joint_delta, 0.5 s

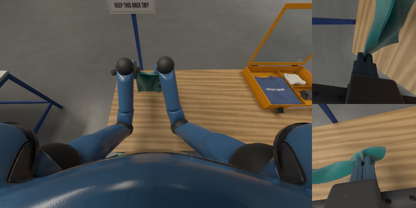R joints -25 29 115 -16 -105 14, 615 -36 314, 67 1 -75, 2 -100 0, 4. L joints -12 25 122 -9 -106 -83, 609 136 312, 67 1 -75, -75 -1 -67, 4. Torso joints 679. Base. Head 0 60. Camera 97 0 788, 50 0 -87, 0 -100 0

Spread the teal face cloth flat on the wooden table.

R510487488513521498498 L502478475503548507496 B500500500 E500499
